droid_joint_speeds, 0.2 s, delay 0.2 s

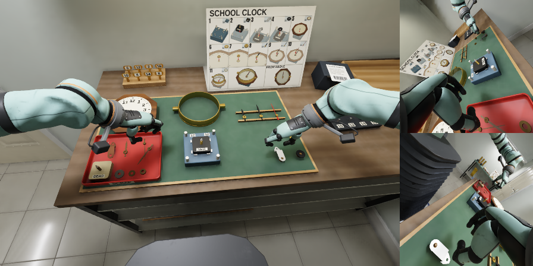R joints 54 87 -61 112 139 -62 -52, 406 -271 67, 1 2 -100, 0 100 2, 18, tips 13 18 91, 14 61 92, 5 36 62. L joints 77 70 -73 124 88 -52 31, 437 109 109, 1 -1 -100, -51 86 -1, 18, tips 14 -18 90, 14 -61 91, 5 -37 62. Torso joints 226. Base. Head -5 46. Camera 148 -8 520, 58 -6 -81, -8 -100 1

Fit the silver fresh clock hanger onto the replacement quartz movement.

[-0.06, -0.02, 0.00, -0.06, 0.00, 0.01, -0.09, 0.77, 0.000, 0.000, 0.000, 0.000, 0.000, 0.000, 0.000, 0.000, 0.000, 0.00, 0.00, 0.00, 0.00, 0.00, 0.00, 0.00, 0.77, 0.000, 0.000, 0.000, 0.000, 0.000, 0.000, 0.000, 0.000, 0.000, 0.000, 0.000, 0.000, 0.00, 0.00, 0.00]
